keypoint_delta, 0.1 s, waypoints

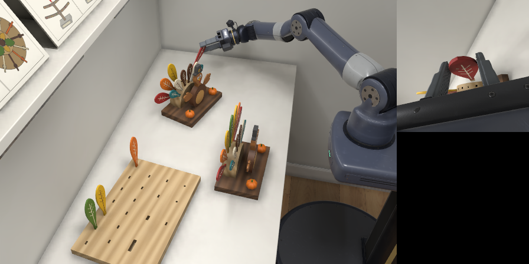R 20 928 1546, -95 31 -7, 23 80 55, 43. Base. Camera 1096, 0 68 74, 100 0 0

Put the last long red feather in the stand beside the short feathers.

R504515498502506511498493491 B500500500
